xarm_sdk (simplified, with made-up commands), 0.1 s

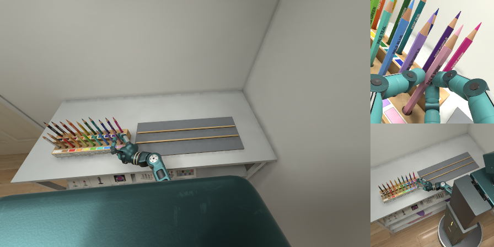R -267 493 106, -57 82 -1, 82 57 0, 7, tips 0 -19 152, 7 4 152, -7 4 153. Base. Head 85 52. Camera 37 75 717, 5 61 -79, 100 -9 0
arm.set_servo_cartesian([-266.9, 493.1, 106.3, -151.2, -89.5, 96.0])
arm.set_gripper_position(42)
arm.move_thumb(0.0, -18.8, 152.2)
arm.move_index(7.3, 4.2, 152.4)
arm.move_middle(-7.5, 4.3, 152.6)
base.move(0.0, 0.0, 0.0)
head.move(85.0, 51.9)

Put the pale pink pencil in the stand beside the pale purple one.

arm.set_servo_cartesian([-267.1, 492.2, 97.0, -157.3, -89.4, 102.0])
arm.set_gripper_position(0)
arm.move_thumb(0.0, -12.6, 149.8)
arm.move_index(3.0, 1.6, 150.6)
arm.move_middle(-4.1, 2.2, 151.3)
head.move(84.9, 52.0)
